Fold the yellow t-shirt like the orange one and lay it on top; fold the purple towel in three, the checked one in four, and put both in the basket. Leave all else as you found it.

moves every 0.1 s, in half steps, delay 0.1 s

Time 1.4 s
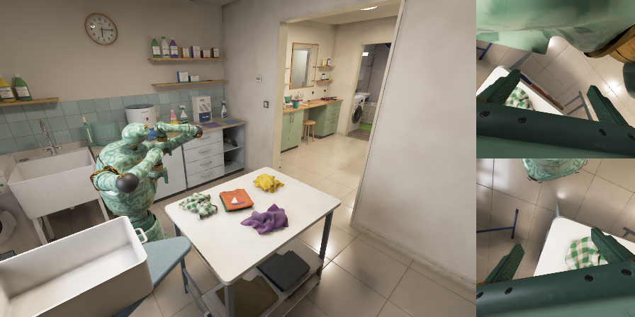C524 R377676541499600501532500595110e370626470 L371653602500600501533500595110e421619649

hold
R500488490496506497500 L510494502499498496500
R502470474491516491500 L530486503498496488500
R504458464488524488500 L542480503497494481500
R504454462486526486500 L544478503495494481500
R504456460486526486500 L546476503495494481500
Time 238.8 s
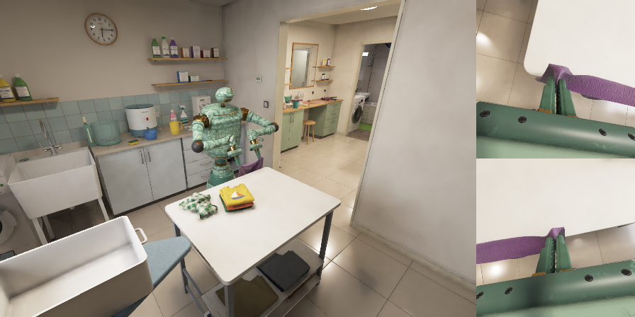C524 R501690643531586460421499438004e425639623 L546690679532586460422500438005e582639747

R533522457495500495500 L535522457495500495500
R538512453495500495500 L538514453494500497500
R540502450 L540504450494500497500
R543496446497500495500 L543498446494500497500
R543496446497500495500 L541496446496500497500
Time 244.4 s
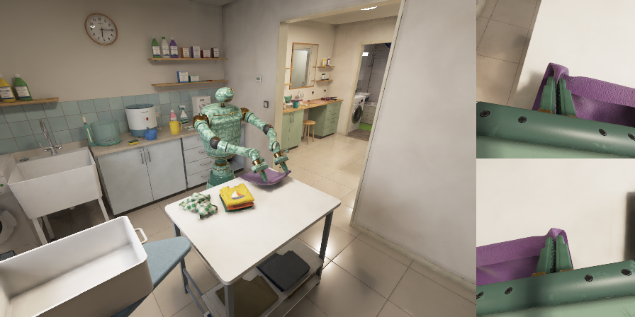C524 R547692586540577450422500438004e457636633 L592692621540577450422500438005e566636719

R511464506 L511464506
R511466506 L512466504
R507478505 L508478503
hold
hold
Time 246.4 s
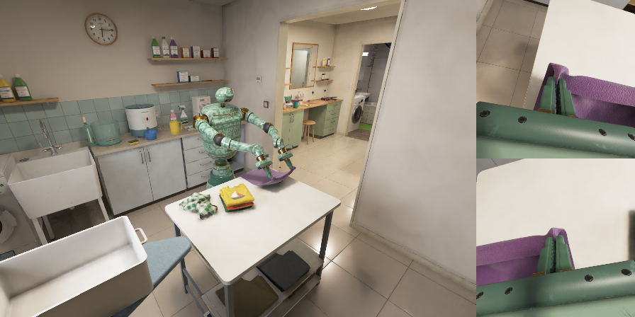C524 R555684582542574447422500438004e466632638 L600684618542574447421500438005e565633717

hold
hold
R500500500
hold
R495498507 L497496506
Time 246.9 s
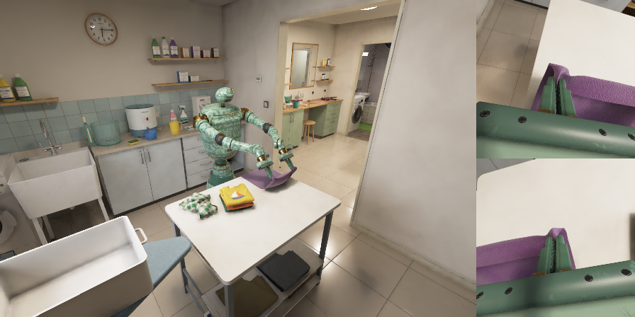C524 R556684581542573446421500438004e467631639 L601684617542573447421500438005e565633716

R484494524504500503500 L487492520504500503500
R473492540507502505500 L476490537505502505500
R466490547507502505500e459496467 L471488544507502507500
R466494547507502505500e464494472 L471492544507502507500
R469506542507502507500 L474504538507502505500
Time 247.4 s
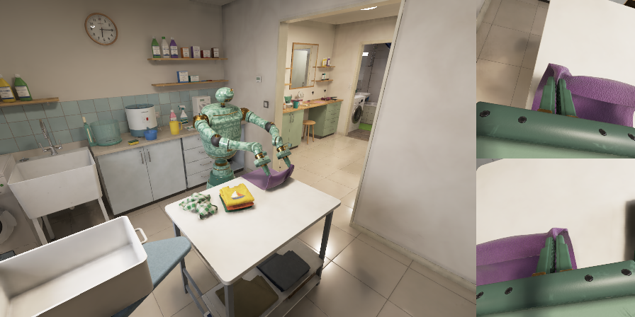C524 R551682589540576449421500439004e460632633 L596682624539577449421500439005e571632723

R474518538507504505500 L476518535507502505500
R476522537505502505500 L479524533505502505500
R476522535505502505500 L479522533506502503500
R476520535505502505500 L477520533506500503500
R477524533506502503500 L479522531505500505500
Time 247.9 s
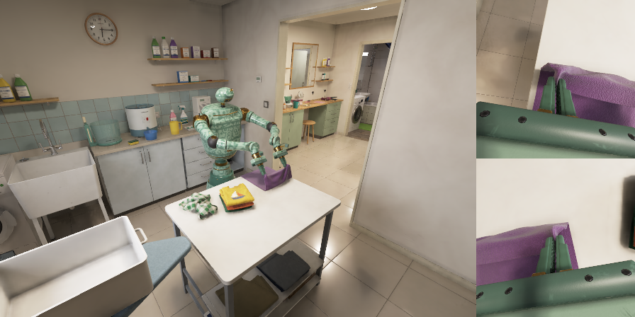C524 R544687599535581452420500440004e454633630 L590687633535581453420501441005e575634730

R479532529504502503500 L482532525503502505500
R484540526504502503500 L484538522504502503500
R486542524504502503500 L487542520
R484542522504502503500 L487542520502502500500
R484542522 L486542522502502502500
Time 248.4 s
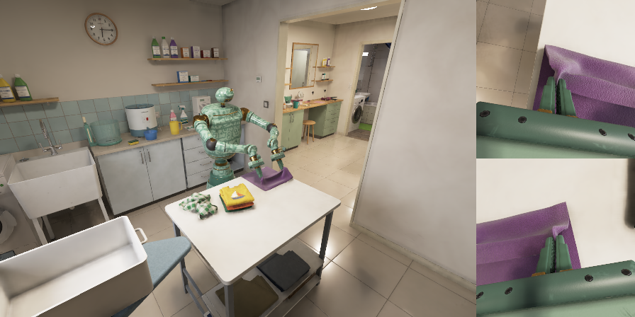C524 R540696606532583455419500442004e451638630 L586696640533583455419500441005e577638734

R487536520502502502500 L487536520504502503500
R492520513 L492520511
L497506504
hold
R498498500
hold
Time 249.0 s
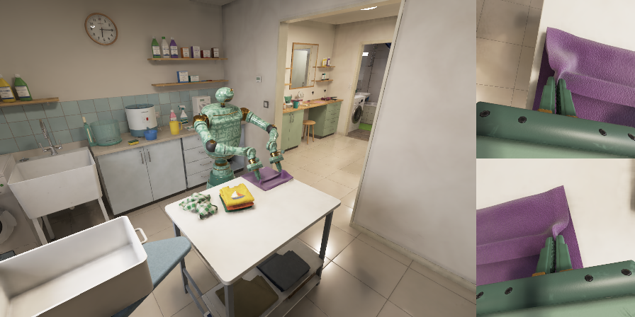C524 R537703610531584456418500442004e450642631 L584703643531584456418500442005e576642736

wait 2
R495506507 L495506507
R490512515 L490512515
R485516518 L489516520
R485516518 L489514519e506502513
R488516514 L490516515
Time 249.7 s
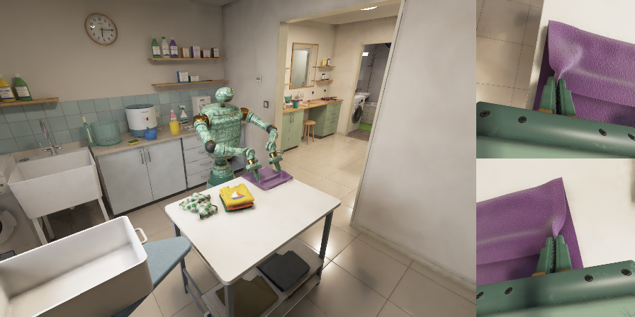C524 R535705612531584455418500442004e448643631 L582705646531584456418500442005e577643738

R492514511 L494514511
R493514509 L494514511
R493512509 L494512511
R495508505 L497508508
hold
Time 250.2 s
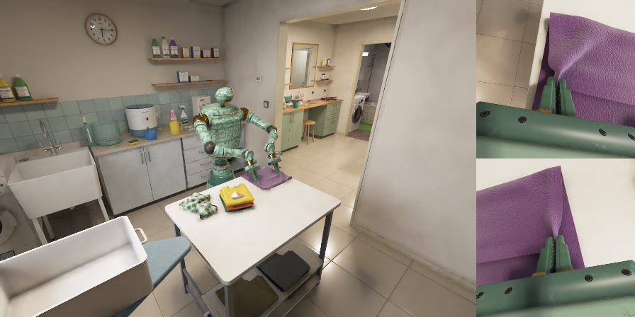C524 R533709615531584455418500442004e447645631 L581709648531584456418500442005e577644740

hold
hold
R496500499500500500510 L502500502500500500510
R494500497500500500514 L503500505500500500514
R494500497 L505500505
R494500497500500500507 L504500503500500500506
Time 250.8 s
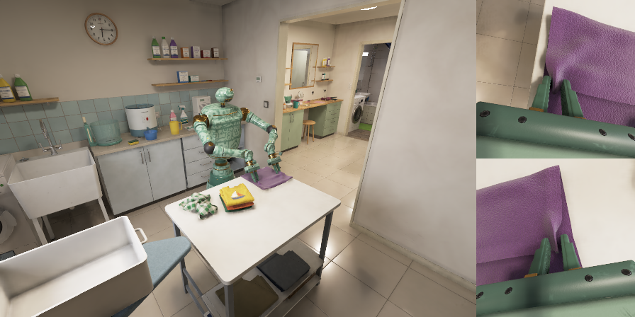C524 R533709615531584456418500442018e446646631 L581709649531584456418500442019e578644741

R493500495 L505498505
R493500495500500500507 L507498505500500500507
R493498495 L507498505
R492496497500500502504 L507496505500500500504
R494488499502500502500 L503488507502500500500
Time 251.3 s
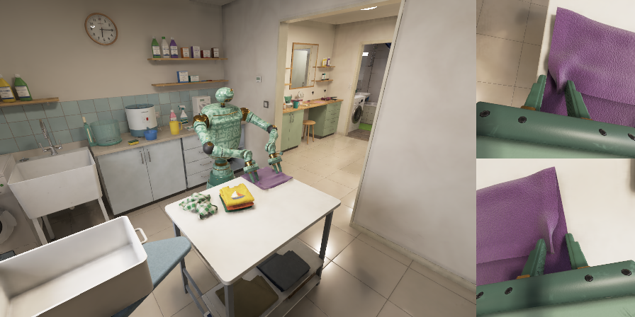C524 R531709613532584456418500442032e444645630 L583709650531584456418500442032e578644742

R494480501504500503504 L501478506504500503504
R493474503506500503500 L499472506505500505500
R491470505507500505500 L497472508507500505500
R490468511509500506500 L492470513509500506500
R489466517509500507500 L487464516509500506503
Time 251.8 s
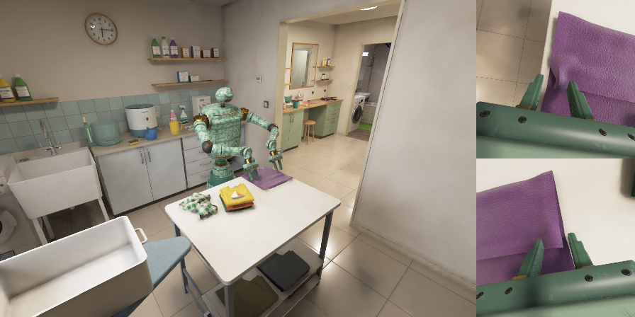C524 R529703614529587460418500442041e443643629 L583703652528587460418500442040e580641743

R488464522509500507500 L483464518509500507500
R486462522511500508504 L483464518511500508500
R486464522511500508500 L483464518511500508500
R489466519511500508500 L485464518511500506500
R492478513 L490478513507500505500
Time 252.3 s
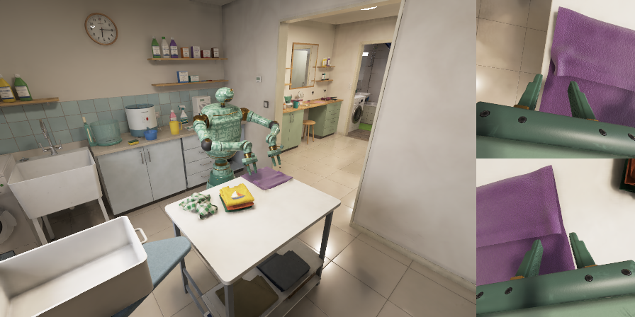C524 R526695619524591467419500442045e442637626 L579695656523591467418500442043e582635743

hold
hold
R500500502
R499500504500502500500 L498498502498498500504
R494500509503512492500 L493500509493488505500
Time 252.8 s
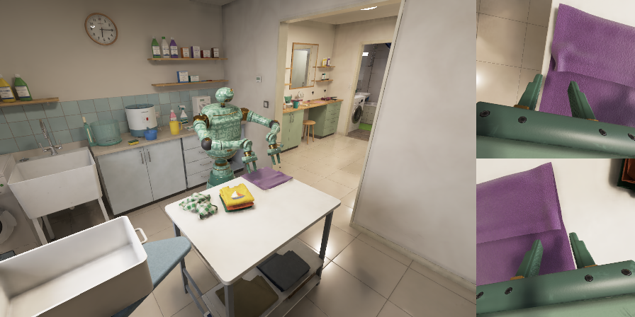C524 R525692620522593469418500442045e442635626 L578692657521593470418500442043e583633743

R489502517504524485503 L485502516488476510506
R487502520505530481500 L483502518484468512500
R486502522507530481504 L483502518482468511503
R489504520507528481500 L483502520482468511500
R489504520507528481500 L483502520484468512504
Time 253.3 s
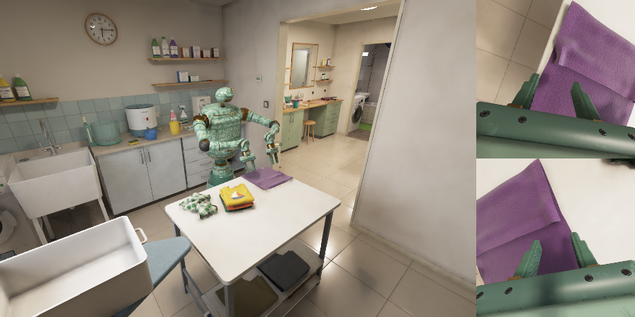C524 R523693625527591468409514462049e438638625 L574693661522590463434486426053e584635748

R487502520507528481500 L483502518484468512500
R487502520505530481503 L485502518484470514503
R487502520505530481500e484510501 L485502520484470514500
R487502520507530481500 L485502520484468512503
R487502518507528481500 L483502520484468512500
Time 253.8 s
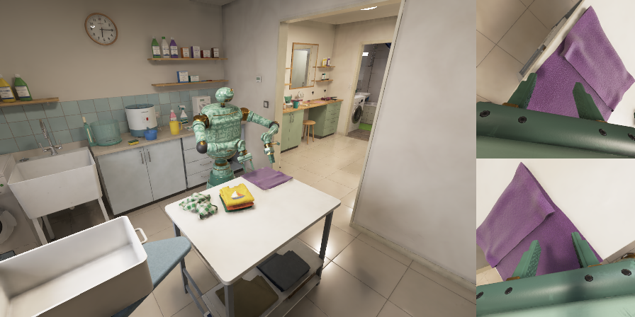C524 R520693630534587465406532488052e433642625 L570693666524587457460468414063e585639755

R487504520507528481504 L483502520484468512503
R487502520505530483500 L485502520484468512500
R487502520505530483500 L485502520484470512503
R487502520507528481500 L485502520482470511500e497514518
R487504520507528481503 L485502520482468511503
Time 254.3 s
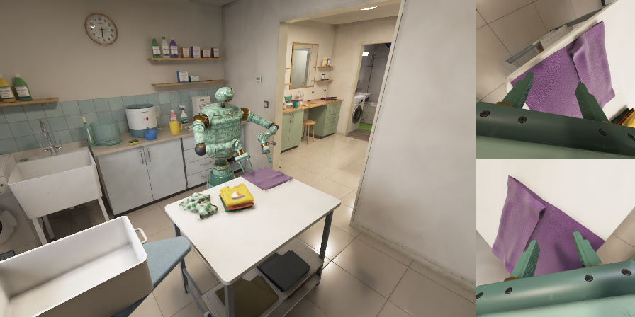C524 R517694634538584461412546512056e430646627 L566694671528583452487454412069e584643760

R487502518505530481500 L485502520484468512500
R487502520505530481500 L485502520484468512504
R485502520507528481500 L487504520484468512500
R485502520507528481503 L485504520484468512503
R487502520505530481500 L485502520484468512500
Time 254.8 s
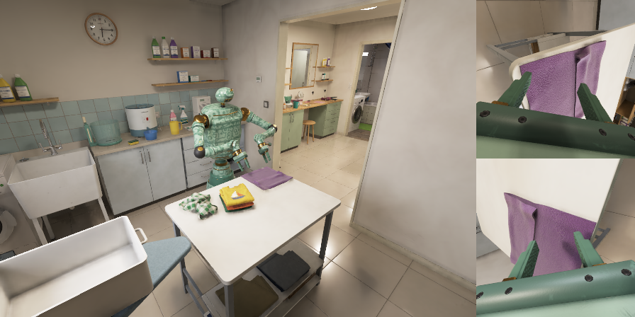C524 R513695639541579455428559537059e427653630 L563695676534579448517441421076e582648765

R487502520505530481500 L485502520484468512503
R487502520507528481500 L484502522484470512500
R485506518507526483500 L487506520484472512500
R490522511504518490500 L492524511491482507500
R498540502e499508508 L497544504
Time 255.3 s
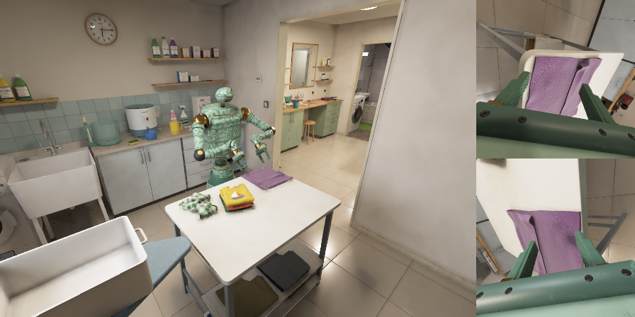C524 R509696644542575448453567558062e425661636 L559696681541575447545433441082e578655768

R502548498 L500554498500498500500
R503548496 L500554498
R500548498 L500554500e494510499
R500544498 L502548498500502500500
R500528500 L502530498
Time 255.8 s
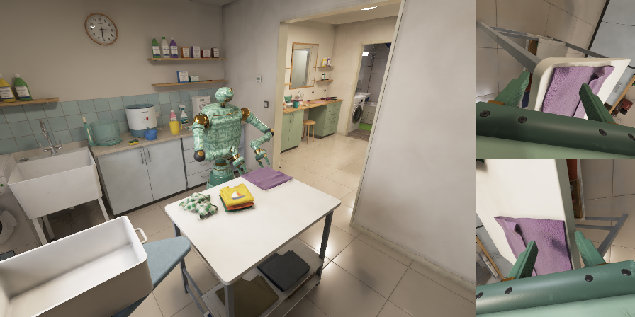C524 R509708644541575447454567559062e424664638 L559710681542574448546433442082e575659769

hold
hold
hold
R500508498500500500503 L500508498500500500504
R503516496500500500505 L501518496500500500508
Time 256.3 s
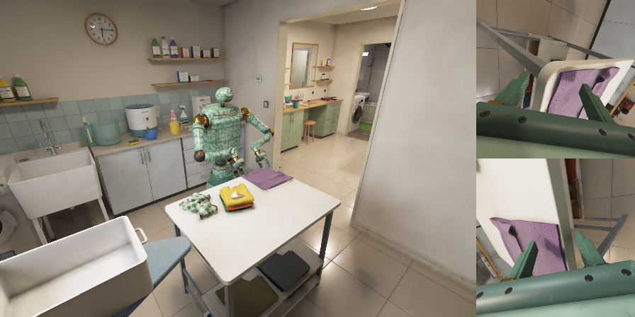C524 R509711644541575448454567559062e424664638 L559713681541575448546433441084e575660769

R503520496 L501524494
R502520498 L501522494
R500516500 L501514496
R500510500 L500508500
R500506500 L498506500
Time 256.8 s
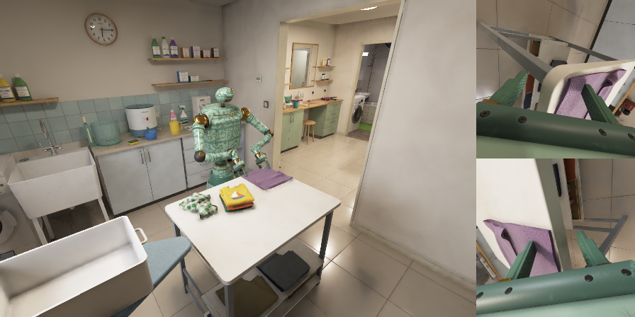C524 R510716643541575448454567559067e424665639 L560718679541575448546433441090e574661767

R500506500500500500495 L498506502500500500492
R498504502 L497502504
R497502504500500500490 L497498506500500500484
R495504505 L495500507
R495504505502500502494 L495502507502500502490
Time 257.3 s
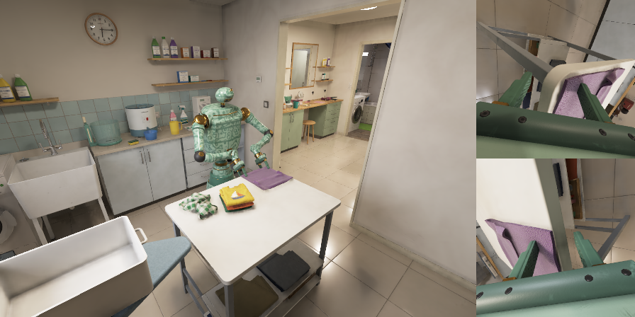C524 R510716643542573447455568558058e424665639 L559717680542574447546432442076e574662768

R495502505 L495498507
R495504505504500503494 L494502509504500503491
R495504503 L495500507
R495504505504500503494 L494502509504500503491
R495502505 L495500507
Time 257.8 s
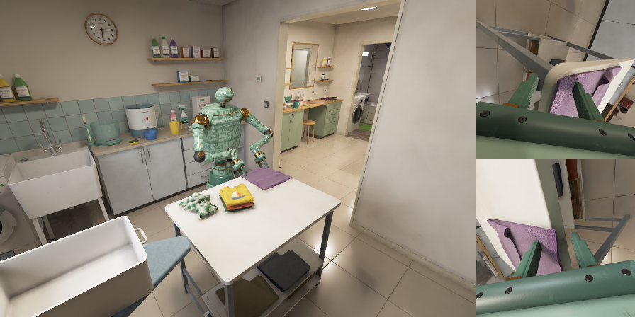C524 R510715644542573446455568558049e424666639 L558716681542573447545432442059e574662769

R495504505504500503494 L493502509504500503491
R495504505 L493500509
R495504505502500502494 L493502509504500503490
R495504505 L495500507
R495506505 L495502507
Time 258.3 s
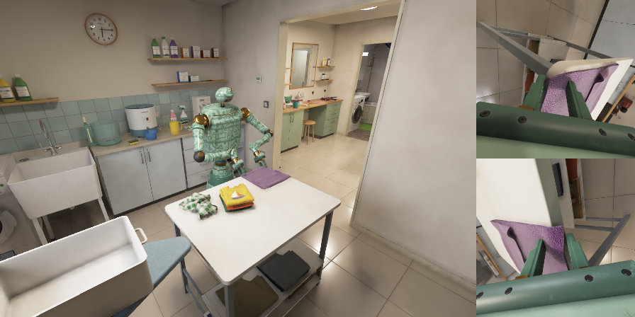C524 R509714645542573446455568558035e423666640 L557714683542573447545432442035e574662770

L497502506
hold
hold
R497500504504498503495 L497498504502500500495
R495494505504498503490e503492494 L497492504502500500490
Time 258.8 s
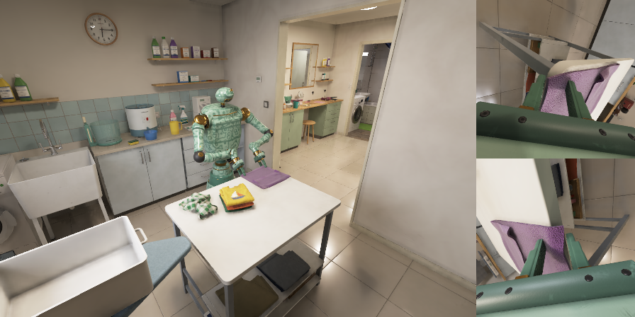C524 R509714645542573446455568558035e423666640 L556714683542574447546433442033e574662770

R495492505 L497490506
R497492504502500502494 L499490504500500502494
R498490502 L497488504
R497490504500500500493 L498490502500500500494
R498490502 L498490502
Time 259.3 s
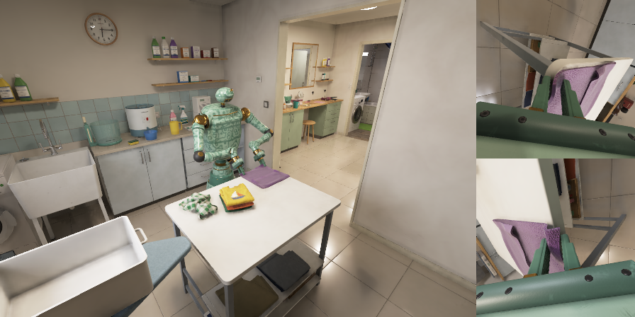C524 R508711646542574448454567558015e423665639 L556711684541574447546433442013e574661771

R498492502500502500493 L498492502500500500496
R498494502 L498494502
R497496504500500500494 L497496504500500500495
R497498504500500500494
R497500504500500500495
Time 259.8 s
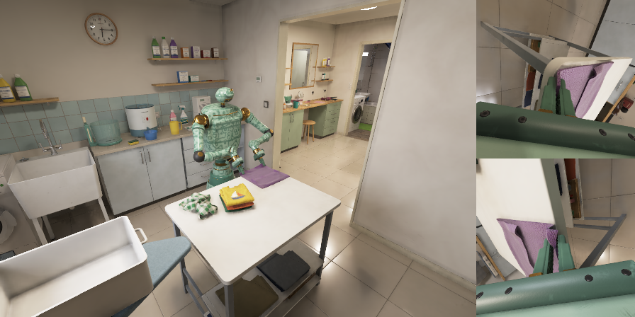C524 R507710647541574447454567558009e423665639 L555710685541574447546433441003e574661771

R500500502500500500495 L498500502
hold
hold
hold
R498500500500500502490
R493498505502500502500 L495498503502500500500
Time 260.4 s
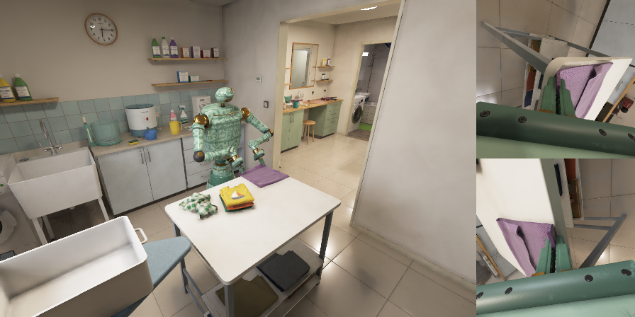C524 R507710647541574447454567558004e423665639 L555710685541574447546433442003e574661771

R484498514507500505500 L484496514507500505500
R472496522513500510500 L474494522511498510500e501498496
R468494525515500510500 L470492526513498510500
R468494525513500510500 L470492524513500510500
R470494524513500510500 L468494523515500510500
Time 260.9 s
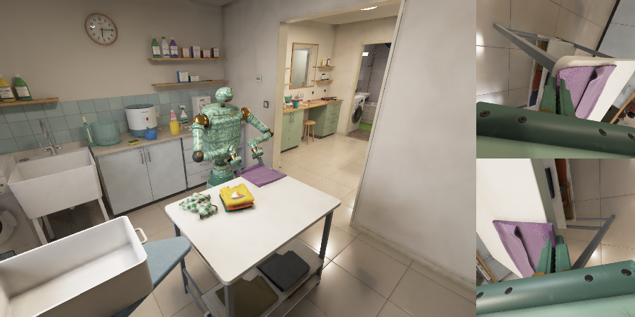C524 R503708651538580453451561563003e420666639 L551708689538579452549439438003e574661771

R470494526514500512500 L467494527515500510500
R467494529516500513500e494498497 L467494529516500513500
R464494533516500515500 L465494531518500515500
R464492533518500515500 L464494533518500515500
R464494533518500515500 L464492533518500513500
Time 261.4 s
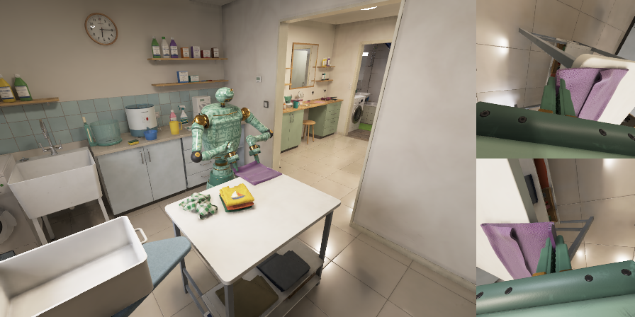C524 R494707658529588463445547569003e418666639 L542707696529589464555454430003e573662770

R464494533518502515500 L464494533518500513500
R467494531518502515500 L467494531518500513500
R471492530516500513500 L471494530516500513500
R476492527514500512500 L476492527514500512500
R478492525512500512500 L478492525514500512500
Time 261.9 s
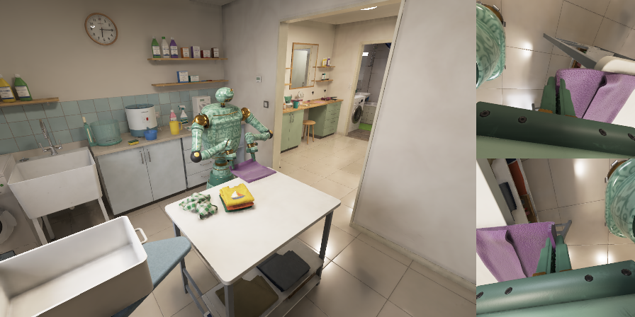C524 R486705666518596478441529575003e417666639 L534705704518596478559471425003e573663767

R482494522511500510500 L482494522513500510500
R490496511507500505500
L497498504
R500500500
hold
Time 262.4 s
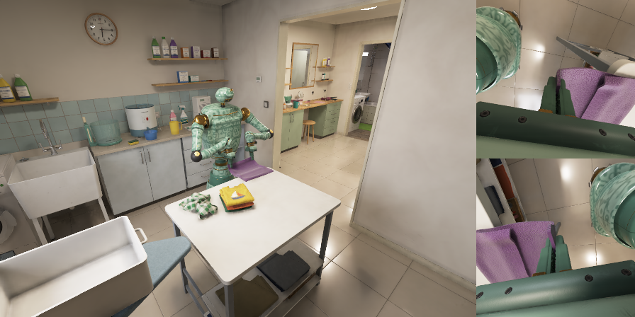C524 R482704670512598485439519577003e418664638 L530704708512598485560481423003e574661766

hold
hold
R503486496502500502500 L503486494502500502500
R507470491504500503500 L506470491504500503500
R510462487504500503500 L508462487505500505500
R510462487506500503500 L508462487
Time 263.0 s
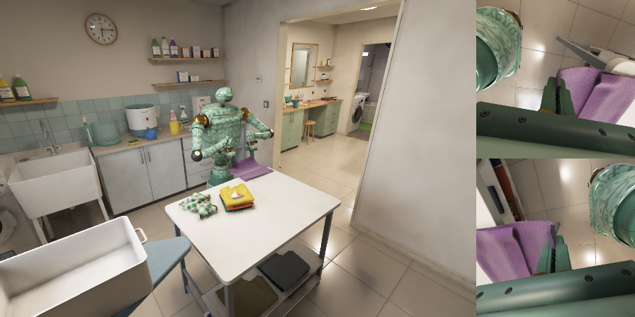C524 R483702670511598485439518577003e420662636 L531702707511598486561482423003e575659764

R510462489505500505500 L510462487504500503500
R510464487 L510464487504500503500
R515466482503502505500 L515468484505500505500
R518470478506502503500 L518470478505500505500
R520472477508500503500e512480490 L520472475505500505500
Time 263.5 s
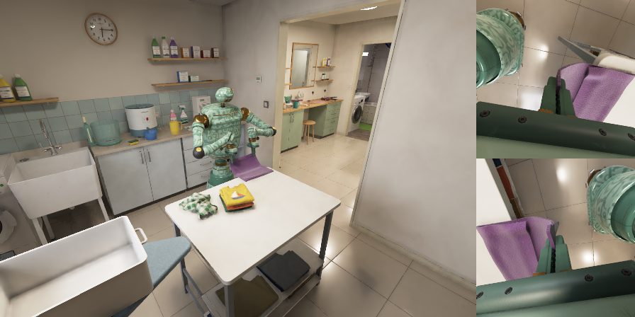C524 R486692665508599489439514578003e425653630 L534692703508599490561487422003e579652758

R520472475505500505500e511482492 L518472475505500505500
R520472475505500505500e516478490 L520472475506500503500
R520474475505500505500e514478490 L520472475506500503500
R521478471506500503500 L522480473505500505500
R523484469506500503500 L523486469503500505500
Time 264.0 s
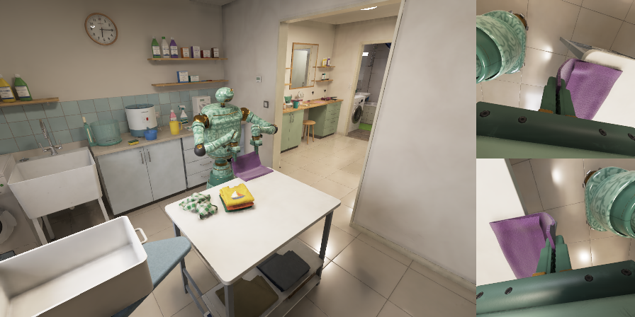C524 R491685659504600494438507578003e429648627 L539685697505600495562493421003e582645753

R525488470505500505500 L525488470504500503500
R525488470503500505500 L525488470506500503500
R525488468504500503500 L525488470505500505500
R525490470506500503500 L525490468505500505500
R525496470507500505500 L525496468505500505500
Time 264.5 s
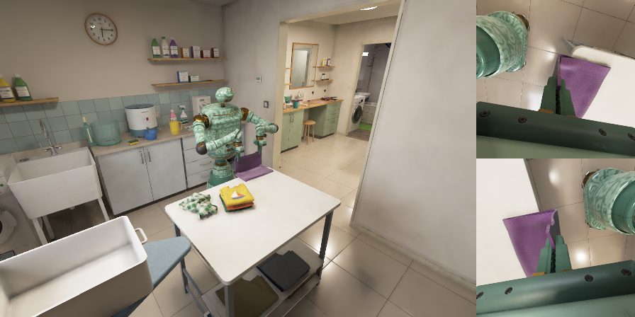C524 R498681650501600499438502578003e432644626 L546681688501600499562499421003e582642748

R525504468509500507500e523502508 L525504470509500506500e490504476
R525508468509500507500e525506510 L525510470509500507500
R525508468509500507500e527504508 L525510470509500507500
R525508470509500507500 L527508468509500507500
R525510470509500507500 L525510470511500508500
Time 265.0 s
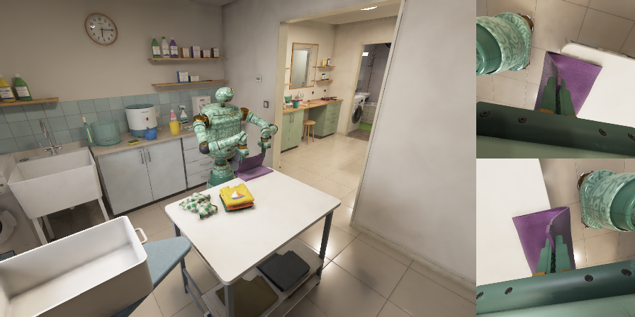C524 R505682642495600507438491578003e439644628 L553682680495600507561509422003e579642742

R523514471509500507500 L523516471511500508500
R520522473509500507500 L520522475509500506500
R518526475509500507500 L518526476509500506500
R518526475509500507500 L518528476509500507500
R518524475509500507500 L520526475509500507500
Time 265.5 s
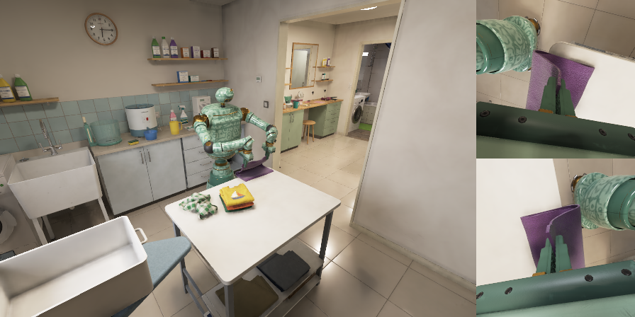C524 R511687634487598516439480577003e447644631 L559687672488598516560520423003e575642734

R520526477509500507500 L520528477509500507500
R517532480509502507500 L515532480509500507500
R513538484511502508500 L512540486511500508500
R510542485511500508500 L510544487511500508500
R508540487509500507500 L510542487509500506500
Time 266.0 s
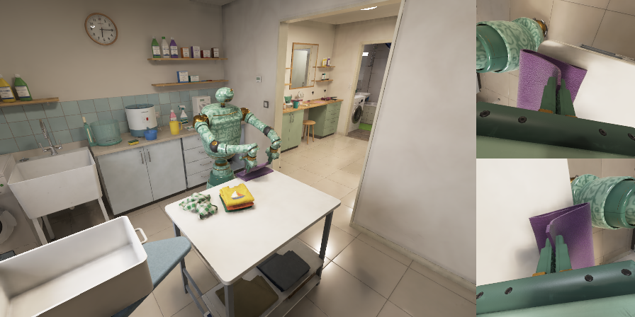C524 R515696628480595525442468575003e458644637 L563696666480595525558532426003e567643724

R505524493505500505500 L505526493506500503500
hold
L500498502500500500500
hold
hold
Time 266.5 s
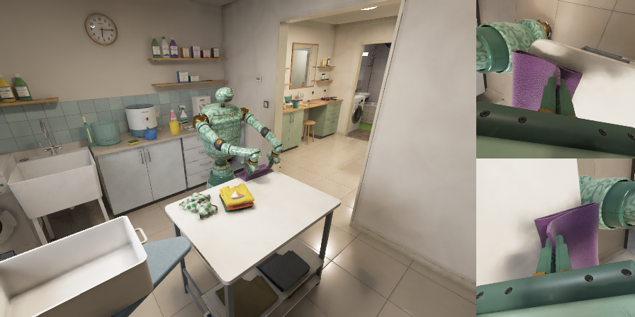C524 R517701626477593530443463573003e465643642 L565701664477593529557537427003e561643718

hold
hold
hold
hold
R493502507500502502500 L495502503500502500500
R488504514500504502500 L493504509500504500500
